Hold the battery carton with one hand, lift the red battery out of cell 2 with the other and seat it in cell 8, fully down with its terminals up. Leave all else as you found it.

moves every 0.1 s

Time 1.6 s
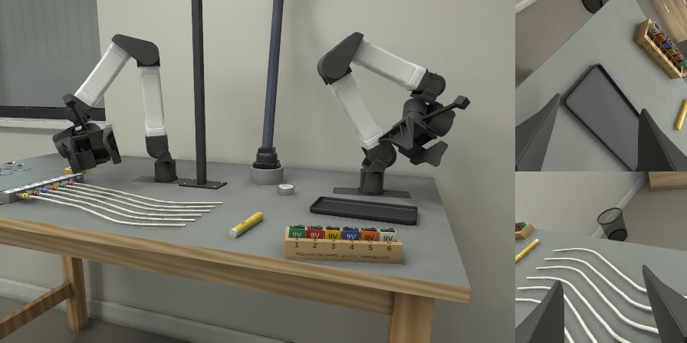C512 R401536487537533413407515466075 L590537464467564430416446490075

R500500500500500500460 L500500500500500500460
R500500499500499500460 L500500500500501500460
R501500498500499501460 L499500499500502499460
R503500497500497502473 L497500498499505497481
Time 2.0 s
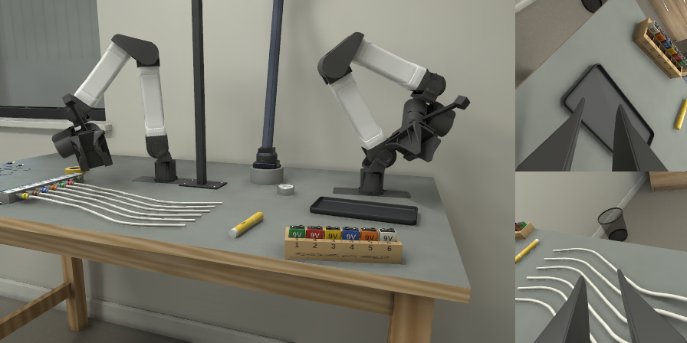C512 R401536486538533414408514465022 L590537464467564431416447491030

R505500494500495503500 L496500497498509495500
R507500492500492504500 L495500495497514493500
R509501489500489505500 L493500494497518491500
R512501487500487507500 L491500492496522489500
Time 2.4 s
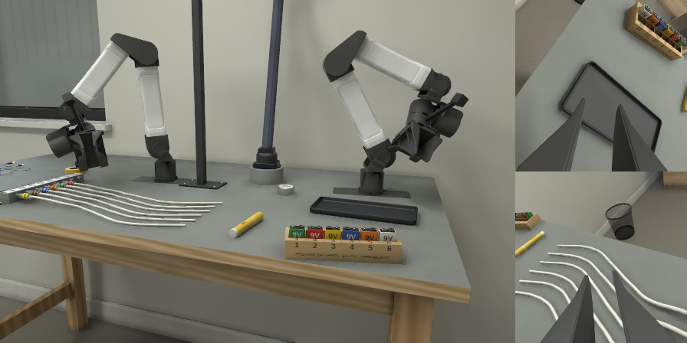C512 R404536483545535418411509455022 L587537462460565436412454510030

R514502485500485508500 L489501490495525488500
R517503483499484509500 L488501489493529487500
R519504482498482510500 L486501489491531486500
R521504481497481511500 L486502488490533485500
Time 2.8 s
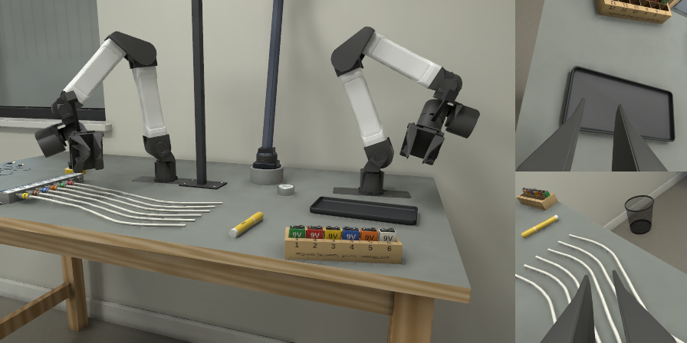C512 R410537476558539428422499437022 L583537458448567447416472547030

R522504481497481511500 L486502487490533486500
R522503482497482511500 L486501486489533486500
R523503482496482511500 L486501486488533487500
R524503481495482511500 L486501486486533487500
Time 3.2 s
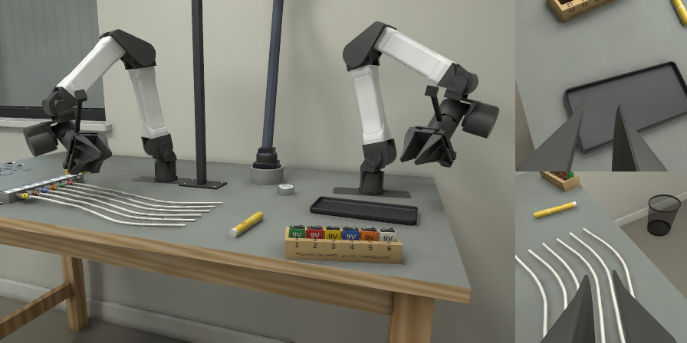C512 R419538469567544441440486421022 L577537453440570461442494581030

R525504480495482511500 L486502485485533488500
R525504480495482511500 L484502484485534488500
R525505480494482512500 L483502484484535489500
R526505480493482512500 L482502484483535489500
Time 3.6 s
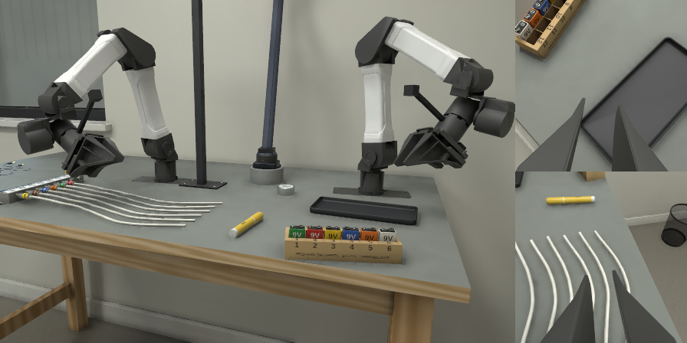C512 R428539462573551454462473411022 L571537448435572475483519597030

R528506479492481511500 L483502483482536490500
R529506479491481511500 L483502482481537490500
R530506478490481511500 L483503481479538491500
R531507477489482511500 L482503480478538492500
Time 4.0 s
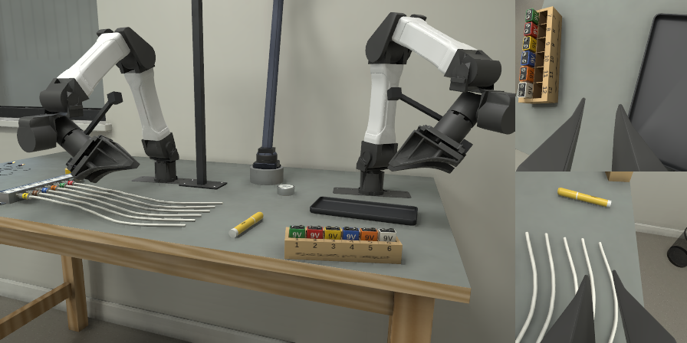C512 R438541454575555464485461409022 L565538442435575487526539588030

R533507476489482511500 L482503479478539492500
R534507475488482511500 L481504478477540493500
R535507474487483511500 L481505478476540494500
R537508474486483510500 L479505478475541495500
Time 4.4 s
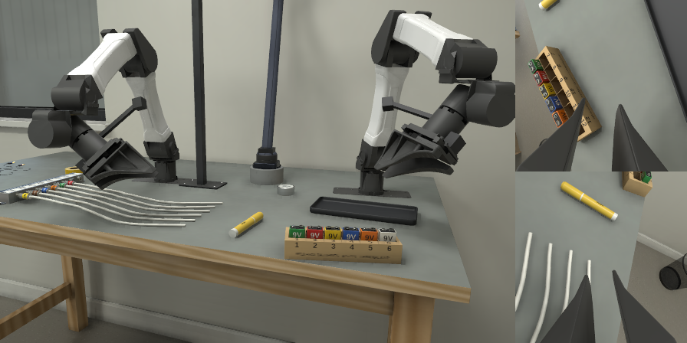C512 R452543444574561473515446417022 L557539433438578498570557542030

R540507474485483510500 L479504477474542495500
R541507473484483510500 L478503476474543496500
R541507472483484510500 L477504476474543497500
R542508472483484509500 L475505476474544498500
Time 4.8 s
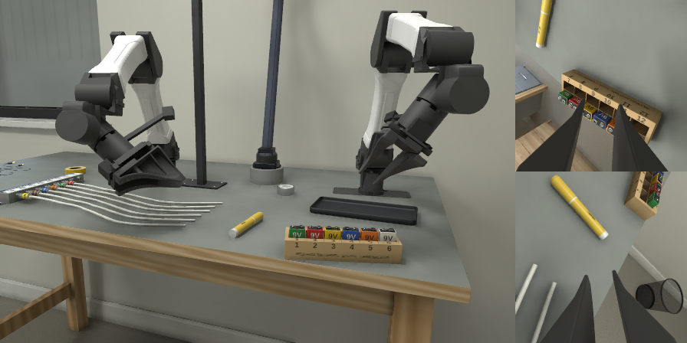C512 R467545434572565476538434435022 L549540424442581504579558478030

R542509472483485508500 L475505475474543498500
R543509471482486507500 L475505474473543498500
R544509471482488507500 L476506474474541499500
R542508473483489506500 L477506476476538499500
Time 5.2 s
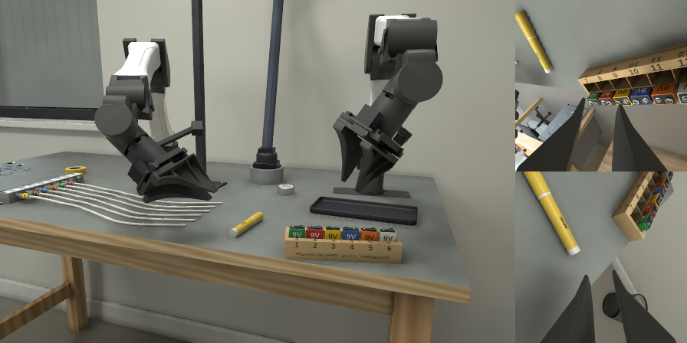C512 R484548423570566474554426459022 L539542415446584507551539424030

R540507476484490505500 L479506478478535500500
R537507479485491504500 L480505481480532500500
R533506481486493504500 L481505483482529500500
R528505484488494503500 L483505485484525500500
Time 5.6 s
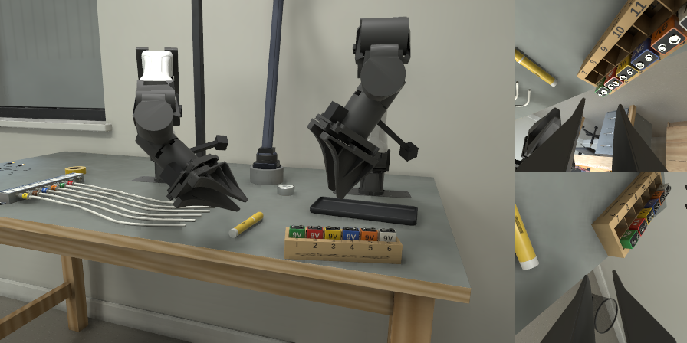C512 R497550416570564469561423479022 L532543408448585507516518403030

R525505485490495503500 L485506487486522500500
R521505488491495502500 L488506490488518499500
R516505490492497502500 L490506492490514499500
R512504494494498501500 L493505494493510500500
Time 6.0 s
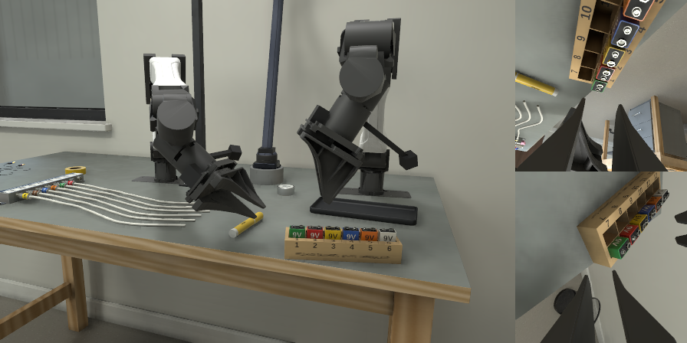C512 R504552412570563467563423490022 L527545405450586506494503400030

R508504495496498501500 L495504497495507500500
L497503498497505500500
hold
hold
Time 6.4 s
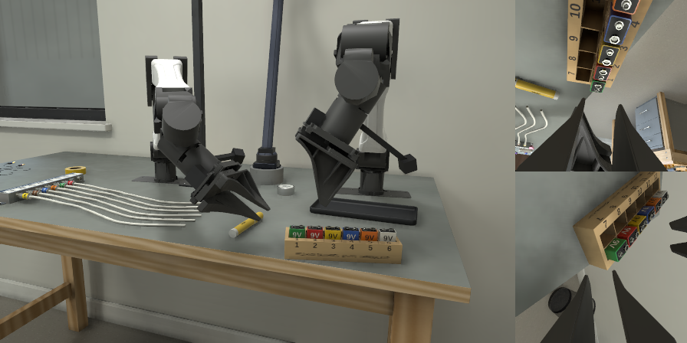C512 R506552411571562466564423493022 L526546405450586506489501401030

R502503499 L499502499
R509505498498500501500 L496508500500501499500
R517508497497499501500 L493516500501501499500
R522512496496499501500 L492523500502501499500
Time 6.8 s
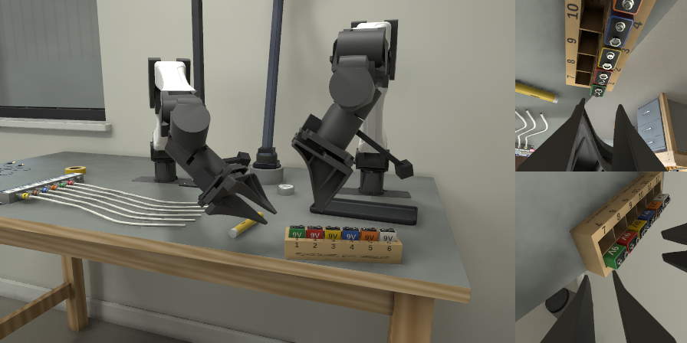C512 R510554411571562465564424495022 L524549405450587507488501401030

R522515496496499501500 L494525500502501498500
R516514497496500501500 L497521499
R509511498 L499515499501501499500
R504507499 L500509499
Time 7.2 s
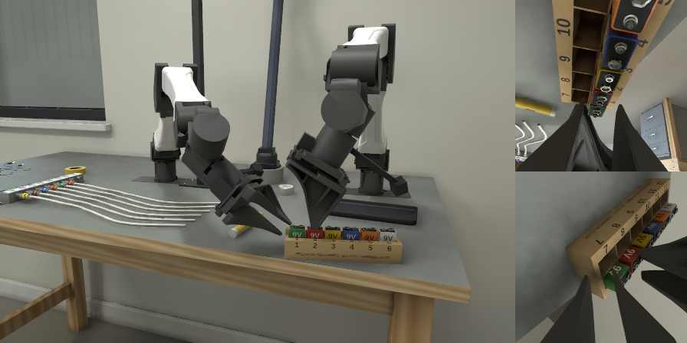C512 R515558410570561463565424499022 L523556405452587509487503401030

R502505499500500500500
hold
hold
R500508500 L500504500500500500500
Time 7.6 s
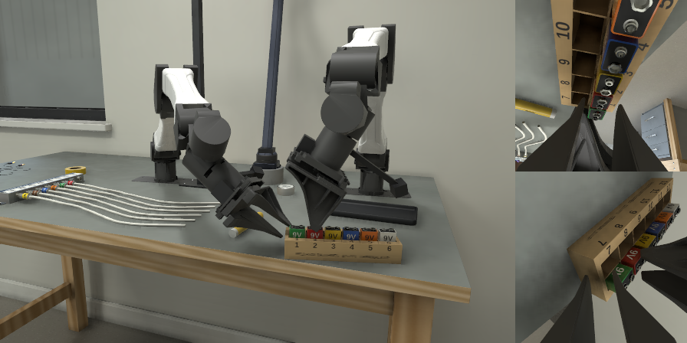C512 R515559410570561463565424499022 L523556405452587510487504401030

R500515500 L500507500
R498517501501501501500 L500508499501500500500
R497515502502501503500 L500508499501499500500
R492521506505502507500 L500507500
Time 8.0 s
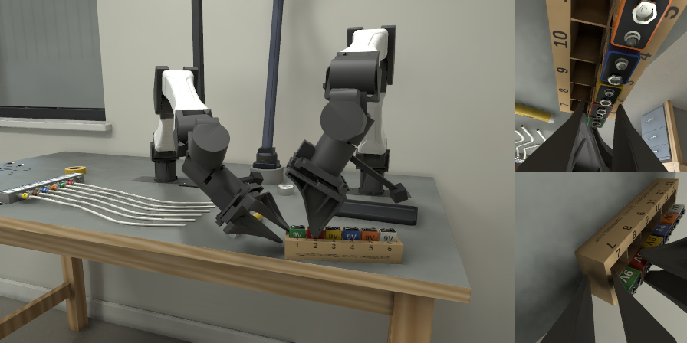C512 R515562410571560464565424499023 L524559405452587510487504401030

R489528508507503509489 L500505500501499500470
R489527508507503510500
R490526508
hold
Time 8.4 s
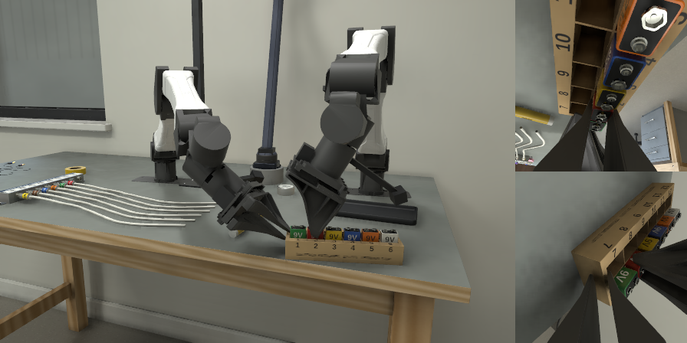C512 R516562410571560464564423500013 L524559405452587510487505401016

hold
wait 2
L500497501501501500500
L500493501
L500486501
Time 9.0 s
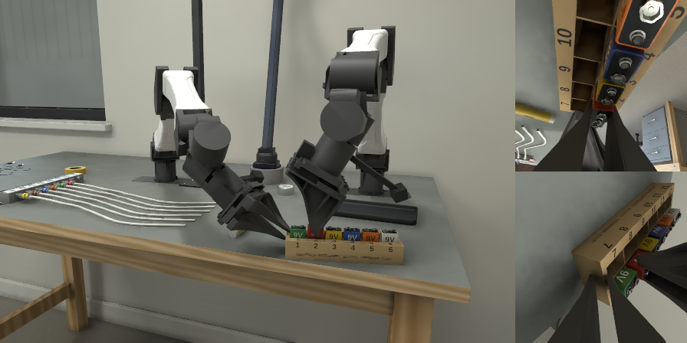C512 R516562410571560464564423500013 L524558405452587511487505401016

L500481502
L500478502
L501478503500501500500
L500482507496501498500
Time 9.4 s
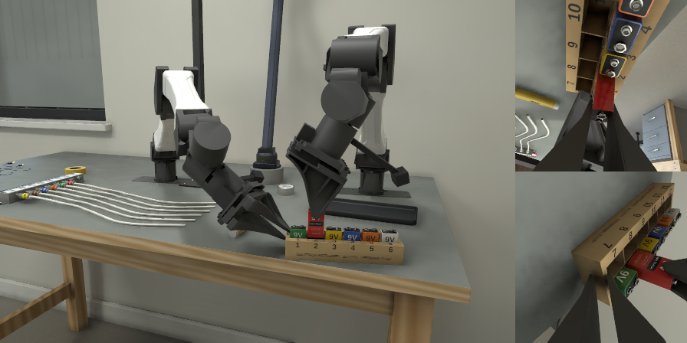C512 R516562410571560464564423500013 L524550405453587511486505401016

L500487510491501494500
L500494512488501492500
L499498512486501491500
L499502509489500492500
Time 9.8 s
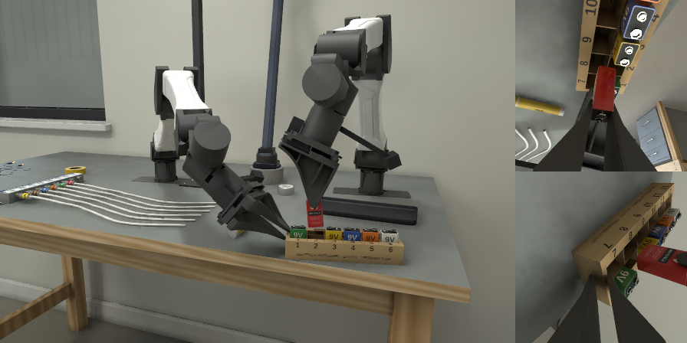C512 R516562410571560464564423500013 L524549409462592498484491402016

L499503505492500495500
L499503503
L500502501
L500500500499499499500
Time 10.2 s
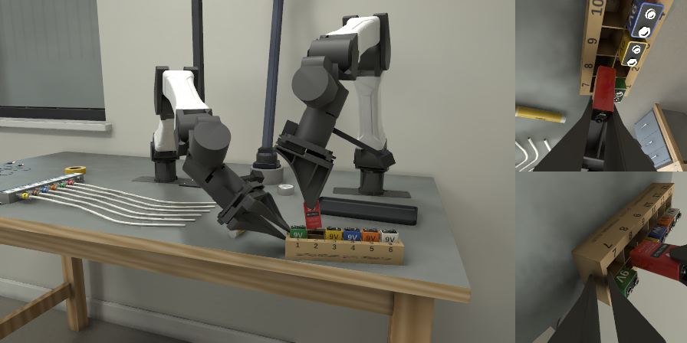C512 R516562410571560464564423500013 L523550411464593494483487402016

hold
hold
hold
L501501499499499501500
L503502499498499501500
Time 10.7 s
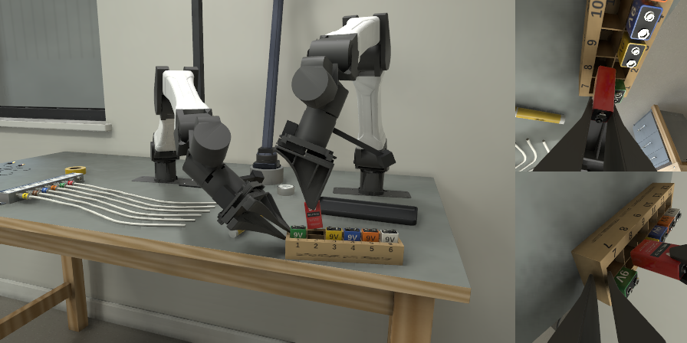C512 R516562410571560464564423500013 L524550411465593493484487402016

L502503499
L500502498
L500502498
L500503499
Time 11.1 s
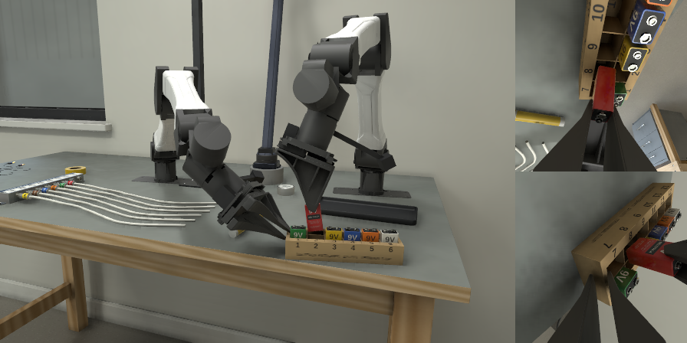C512 R516562410571560464564423500013 L524552410464593492484486402016

L497502502
L495500504
L495499504500499501500
L496500503502499502500
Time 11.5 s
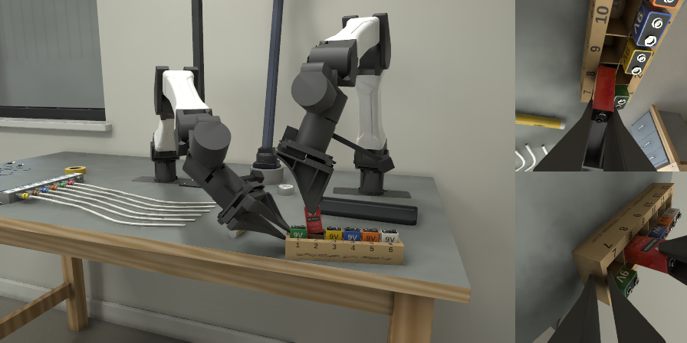C512 R516562410571560464564423500013 L523553411465593492484485402016

L498501501507499505500
L500502498510499508500
L499503499509500507500
L498502500505500505500
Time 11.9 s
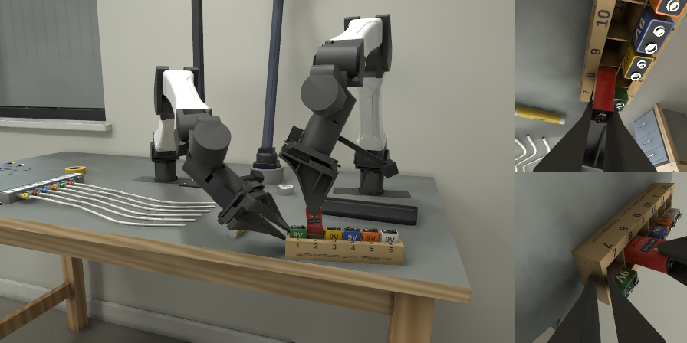C512 R516562410571560464564423500013 L524553411460592499486493401016

hold
hold
L500504499505500504500
L502507497508500506500
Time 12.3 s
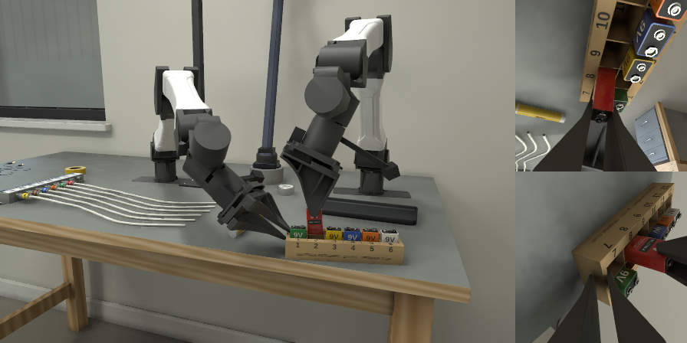C512 R516562410571560464564423500013 L524554410458591501487495401016

L501510497509500507500
L501511497507500506500
L501512497
L500511498
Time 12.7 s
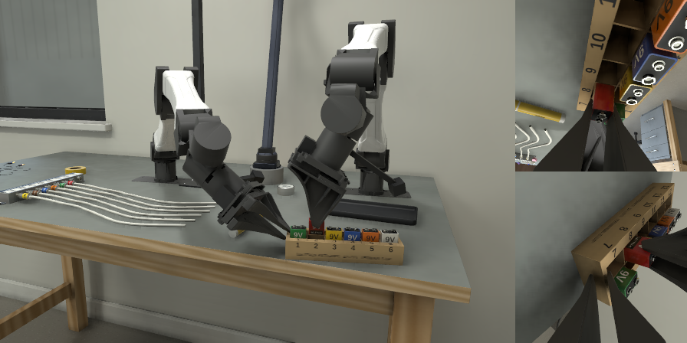C512 R516562410571560464564423500013 L525558409452587509488504401016

L500509499
L499508499
hold
hold
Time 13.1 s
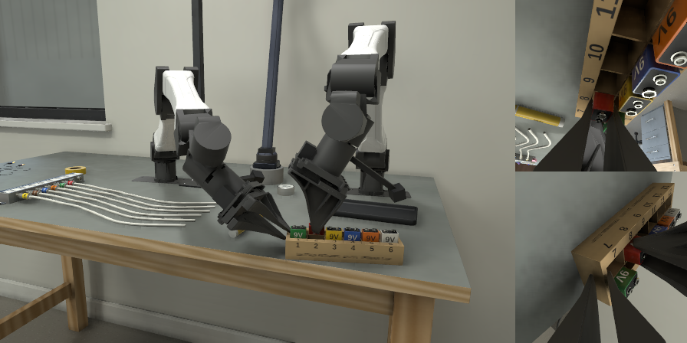C512 R516562410571560464564423500013 L525560409452587509488504401016

L500503499500501500516
L500502499
hold
R488526507507504510509 L501498502
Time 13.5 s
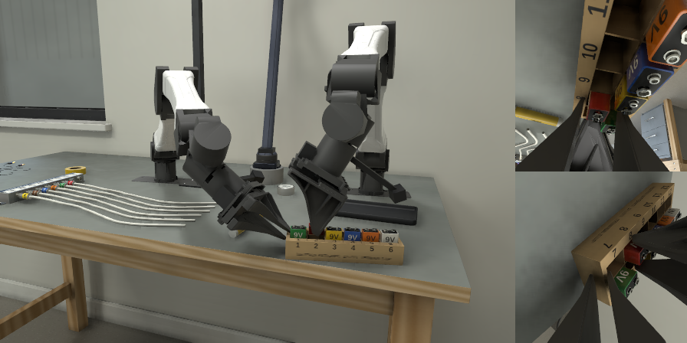C512 R516562410571560464564423500013 L525560408451587509487503401032

R492512503504503506500 L503483501
R496493499500501501511 L506466500
R488475503499501501500 L513456498
R480459509 L519456497
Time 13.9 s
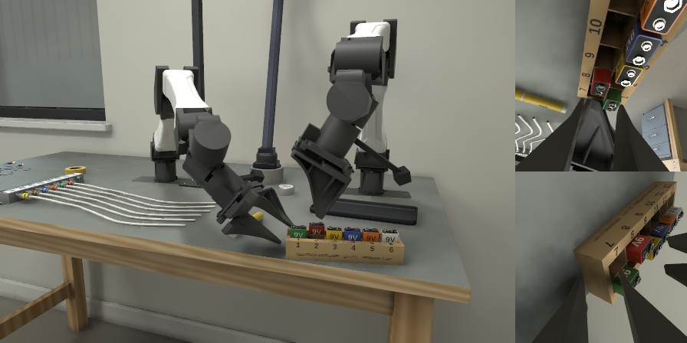C512 R514559410571560463565424499034 L527550408452587510487504401032

R476455511 L516470498
R479462511 L508485500
R487477508
hold
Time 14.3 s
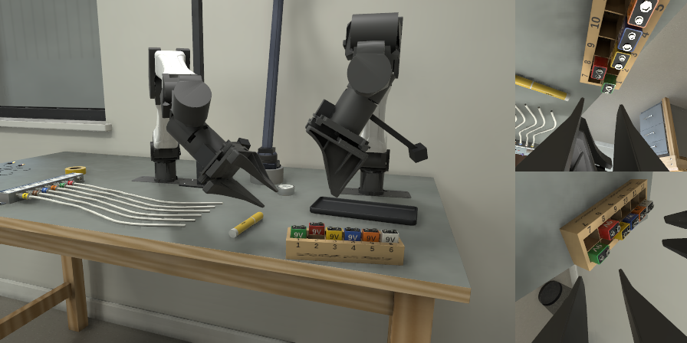C512 R507545413570561462565424499034 L531542408452587510487504401032

L499499500
R499499502
hold
hold
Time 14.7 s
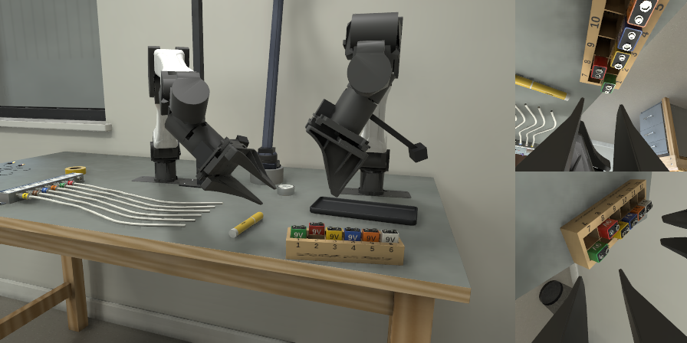C512 R507544414570561462566425498034 L531542407452587510487504401032

hold
hold
hold
hold
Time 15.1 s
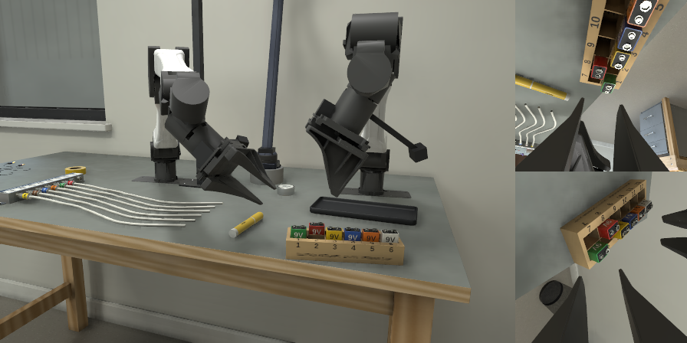C512 R507544414570561462566425498034 L531542407452587510487504401032

done
